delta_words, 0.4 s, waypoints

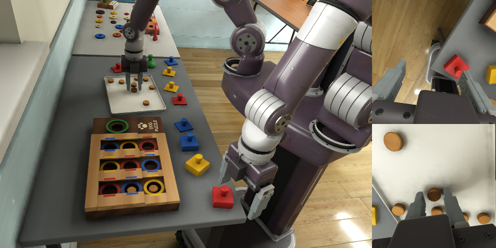R -139 575 980, 1 100 0, -98 1 -20, 34. L 176 482 401, 0 100 0, -50 0 86, 94. Base. Camera 603, 7 60 80, 99 -12 0

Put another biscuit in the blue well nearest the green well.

R down 5 away 1 tipaway 0 L right 0 tipaway 0 B501500500
